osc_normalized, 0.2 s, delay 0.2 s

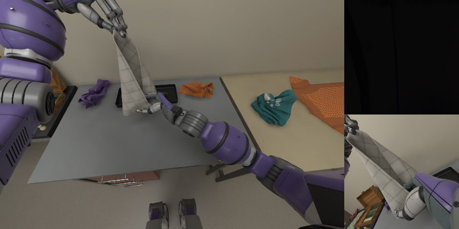R 437 93 996, 8 96 -26, 100 -8 0, 26, tips 15 26 124, 23 67 126, 6 68 125, -10 40 66. L 511 98 1216, -21 -64 -74, 23 71 -67, 0, tips 15 -43 124, 23 -49 125, 6 -43 123, -10 -44 55. Base. Head -5 55. Camera 142 -6 1342, 57 -5 -82, -9 -100 0

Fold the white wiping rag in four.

[-0.013, -0.019, -0.050, 0.000, 0.000, 0.000, 0.45, 0.000, 0.000, 0.000, 0.000, 0.000, 0.000, 0.000, 0.000, 0.000, 0.000, 0.000, 0.000, 0.000, 0.000, 0.000, 0.000, 0.000, 0.000, 1.00, 0.000, 0.000, 0.000, 0.000, 0.000, 0.000, 0.000, 0.000, 0.000, 0.000, 0.000, 0.000, 0.000, 0.000, 0.000, 0.000, 0.000]
